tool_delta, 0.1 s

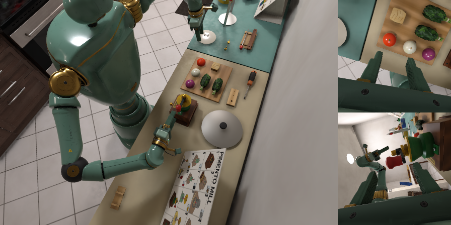R -21 769 347, 42 0 91, 0 100 0, 66. L 127 702 787, 23 97 -7, -31 0 -95, 44. Base. Camera 940, -5 90 43, 100 5 0

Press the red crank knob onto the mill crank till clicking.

R500500500500500500500 L500500500501500499500 B500500500
